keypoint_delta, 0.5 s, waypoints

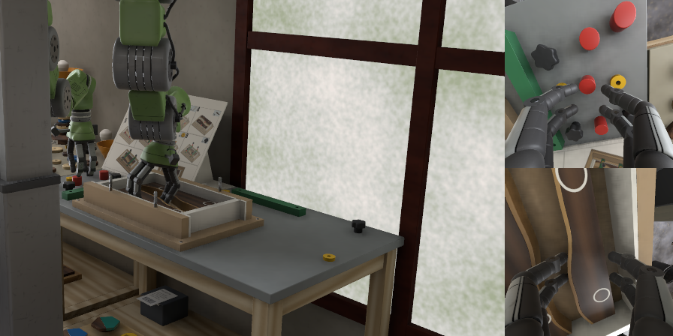R -243 507 1654, -20 97 -14, -80 -24 -54, 58, tips 19 -38 146, 18 37 146, -18 41 146, -18 -42 147. L -488 508 1927, 1 100 0, -53 1 85, 34, tips 18 25 146, 18 -25 147, -18 -25 147, -18 25 147. Base. Camera 1333, 1 24 97, 100 -4 0

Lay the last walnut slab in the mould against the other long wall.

R520502508447502463439441462t499492500i500507500m500504500r500496500 L500500500498500504502500496t500500500i500500500m500500500r500500500 B500499500
